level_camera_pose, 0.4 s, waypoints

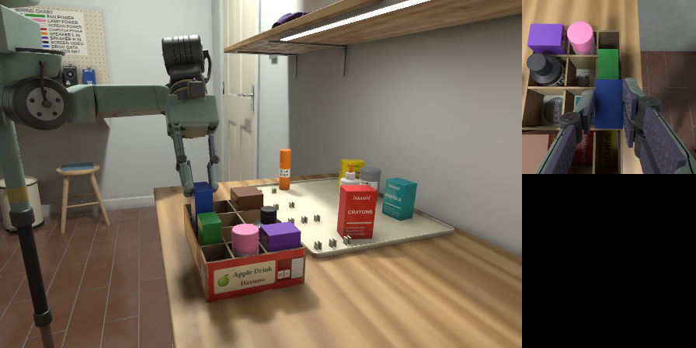R -95 152 512, 19 82 -54, -94 0 -34, 27. Base. Camera 1082, 0 26 97, 100 -2 0
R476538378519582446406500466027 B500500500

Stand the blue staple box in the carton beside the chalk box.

R476547378520582446406501466017
